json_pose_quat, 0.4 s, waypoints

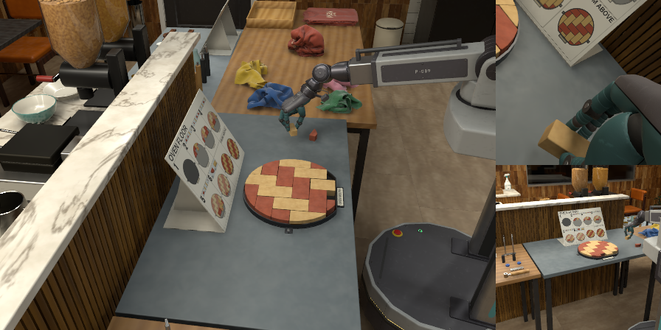R 662 61 874, 0 0 -100, 86 51 0, 19, tips 14 29 122, 25 63 123, 7 64 123, -8 28 67, -17 30 58. Base. Camera 280 1451 1745, 30 -75 -59, -93 -36 -2
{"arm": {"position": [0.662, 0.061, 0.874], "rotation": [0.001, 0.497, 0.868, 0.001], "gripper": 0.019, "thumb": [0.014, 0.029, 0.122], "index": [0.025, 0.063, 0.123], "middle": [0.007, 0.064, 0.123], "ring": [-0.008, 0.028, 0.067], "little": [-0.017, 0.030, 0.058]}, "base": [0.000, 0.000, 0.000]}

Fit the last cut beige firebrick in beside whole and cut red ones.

{"arm": {"position": [0.629, 0.167, 0.872], "rotation": [-0.003, 0.594, 0.805, 0.003], "gripper": 0.004, "thumb": [0.018, 0.054, 0.112], "index": [0.022, 0.049, 0.119], "middle": [0.006, 0.052, 0.118], "ring": [-0.008, 0.028, 0.065], "little": [-0.017, 0.031, 0.058]}}
